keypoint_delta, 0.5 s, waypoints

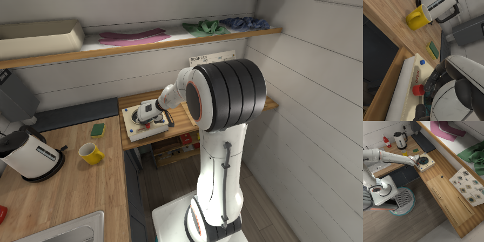R -179 625 576, -3 91 41, -99 1 -11, 19, tips 24 38 155, 24 95 157, 9 62 105, -14 57 94, -30 55 85. Camera 725, 0 73 69, 100 0 0

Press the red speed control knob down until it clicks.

R501522499495499499504499500t500500500i500500500m500500500r500500500l500500500
